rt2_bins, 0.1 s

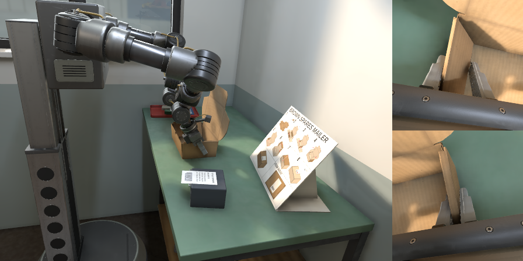R 516 -145 882, 52 2 -85, 2 -100 -1, 9. L 511 65 889, 54 1 -84, 3 -100 0, 40. Base. Camera 204 -1137 1407, 24 89 -38, 97 -24 6

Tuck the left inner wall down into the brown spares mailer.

0 128 128 128 128 128 128 235 128 130 128 128 129 128 177 128 128 128
